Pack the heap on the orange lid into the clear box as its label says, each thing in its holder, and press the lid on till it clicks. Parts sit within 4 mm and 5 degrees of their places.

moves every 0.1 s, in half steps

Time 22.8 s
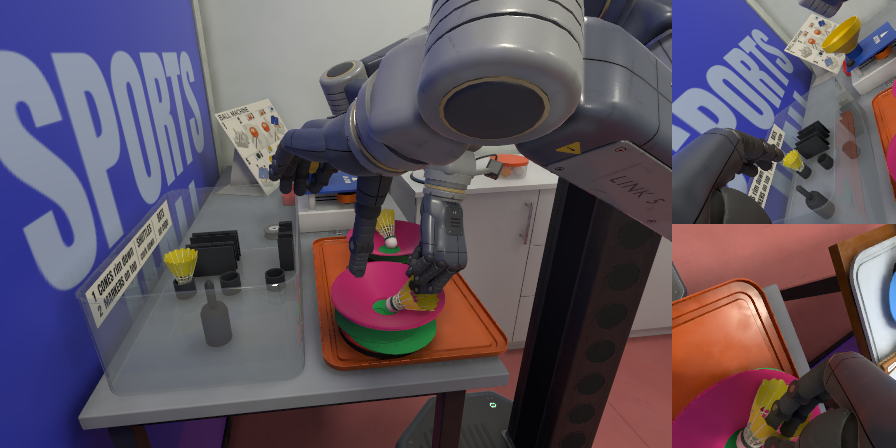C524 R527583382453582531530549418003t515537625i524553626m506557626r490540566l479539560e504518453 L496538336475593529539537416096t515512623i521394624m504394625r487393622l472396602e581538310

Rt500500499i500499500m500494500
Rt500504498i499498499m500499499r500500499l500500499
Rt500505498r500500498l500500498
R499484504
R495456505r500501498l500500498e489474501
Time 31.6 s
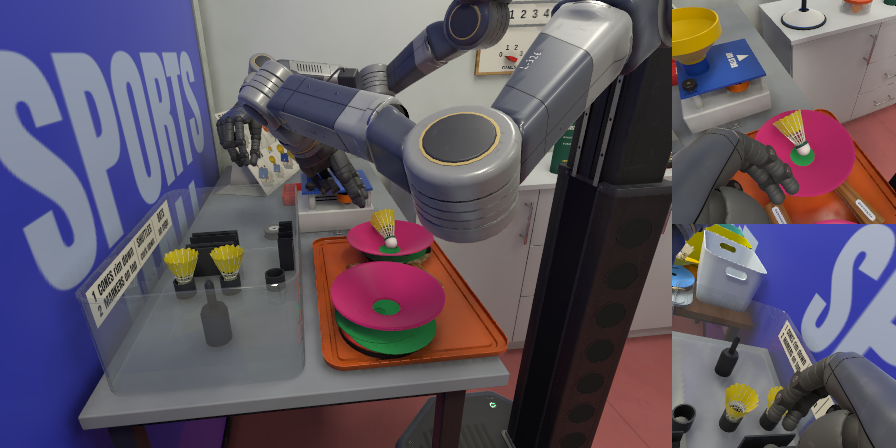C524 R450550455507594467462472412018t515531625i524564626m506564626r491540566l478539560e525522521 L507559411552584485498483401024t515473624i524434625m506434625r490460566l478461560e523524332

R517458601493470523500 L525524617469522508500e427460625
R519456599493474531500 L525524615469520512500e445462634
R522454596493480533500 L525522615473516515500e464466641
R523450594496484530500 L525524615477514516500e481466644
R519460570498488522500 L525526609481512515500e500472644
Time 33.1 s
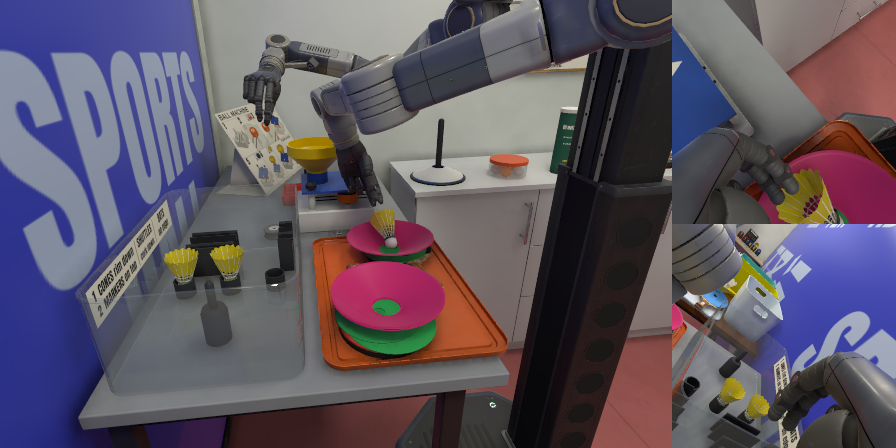C524 R455535486487591460496459409018t515531625i524564626m506564626r491540566l478539560e533518529 L518577458530577444484446417024t515473624i524434625m506434625r490460566l478461560e514514391

R504500493 L502500492
hold
R503498497
hold
hold
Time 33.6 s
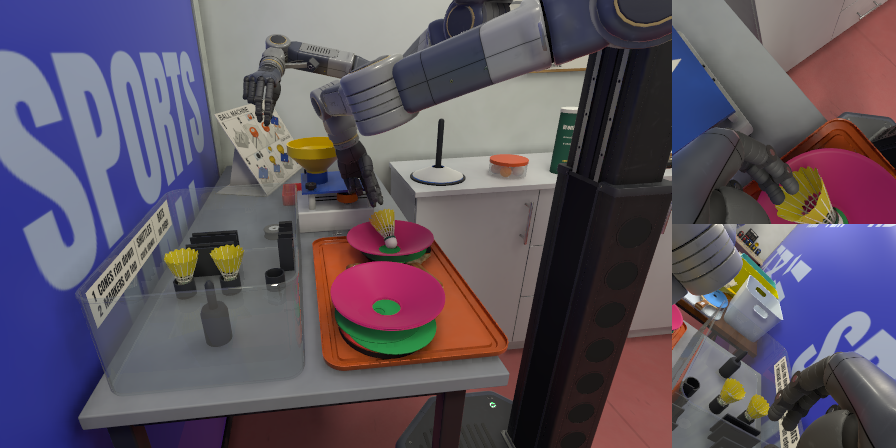C524 R455535486487591460496459409018t515531625i524564626m506564626r491540566l478539560e533518529 L518578458530577444484446417024t515473624i524434625m506434625r490460566l478461560e514515391

L506512485501502502500
L512526474
L513532470
L511528476
L508516486
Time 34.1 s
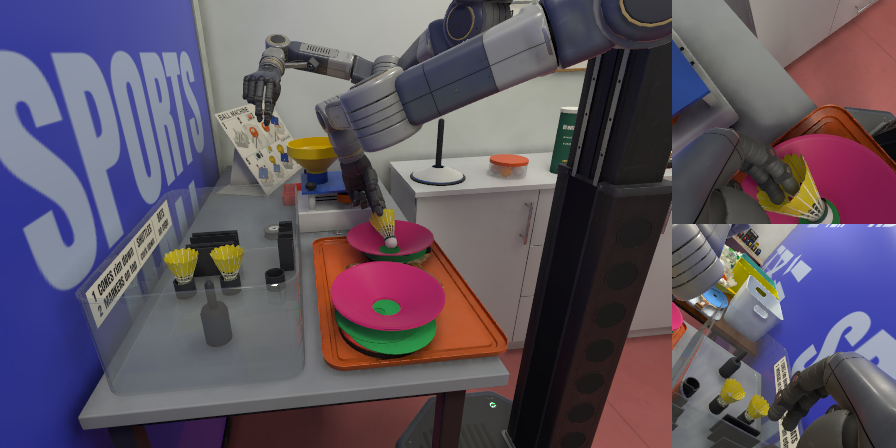C524 R455535486487591460496459409018t515531625i524564626m506564626r491540566l478539560e533518529 L520584452529578444483446417024t515473624i524434625m506434625r490460566l478461560e514519385

hold
hold
hold
L502498499t500496500i500504500m500504500
Lt500495500i500505500m500505500
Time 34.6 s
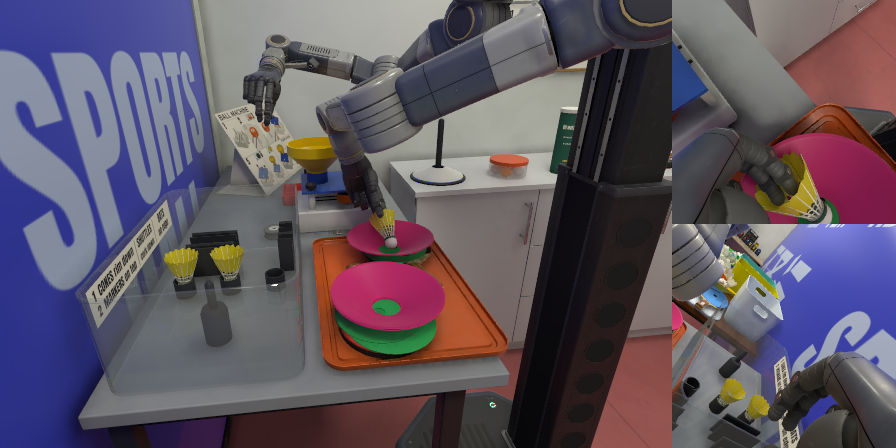C524 R455535486487591460496459409018t515531625i524564626m506564626r491540566l478539560e533518529 L520585452529578444484446417020t515471624i524436626m506436625r490460566l478461560e514519385

Lt500495500i500505500m500505500
Lt500496500i500506500m500505500
Lt500496500i500506500m500505500
Lt500496500i500506500m500505500
Lt500496500i500506500m500505500
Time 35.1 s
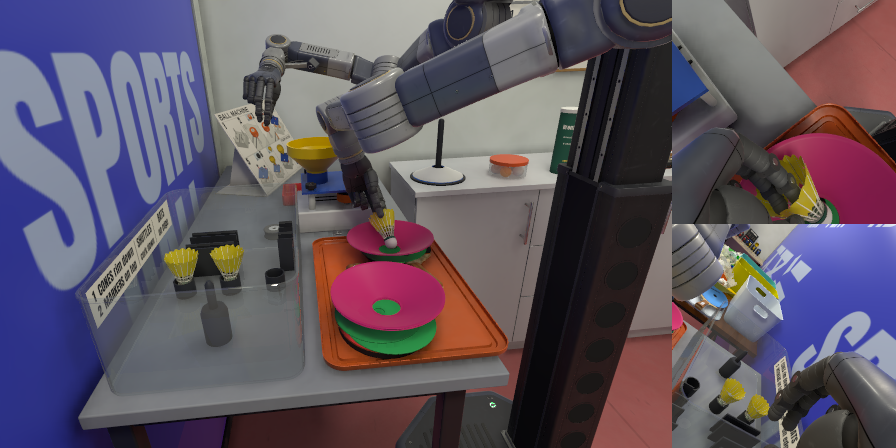C524 R455535486487591460496459409018t515531625i524564626m506564626r491540566l478539560e533518529 L520585452529578444484446417005t515464624i524445626m506444626r490460566l478461560e514519385

Lt500496500i500506500m500505500
L503494497t500496500m500505500
L499472496t500497499i499503499m500501499r500500499e492482498
L492448491502500501500r500500498l501500498e484468489
L476434481504500501500i499501499r500500497e482470474
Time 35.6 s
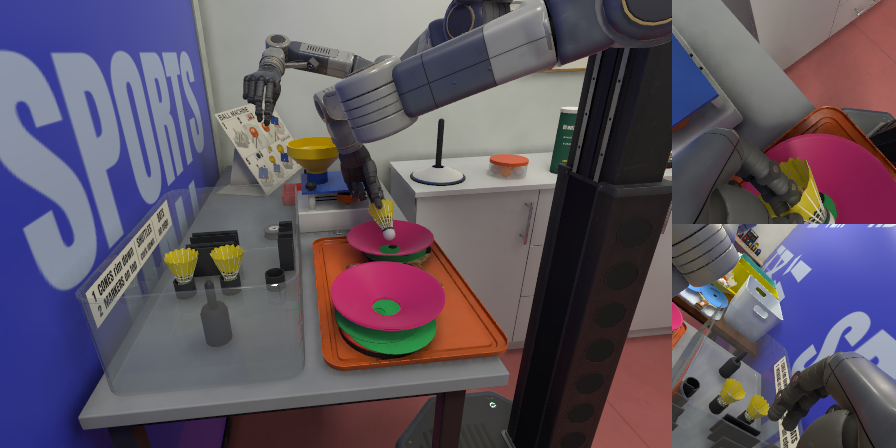C524 R455535486487591460496459409018t515531625i524564626m506564626r491540566l478539560e533518529 L518577451528578445484447417001t515463624i524448626m506446626r490460565l479461559e512516383

L459430469508498502500i500500499m500501499l500500498e482474460
L445428459513496504500e482474445
L437428453517496507500e484472431
L434428448521494508500
L431428449526492510500
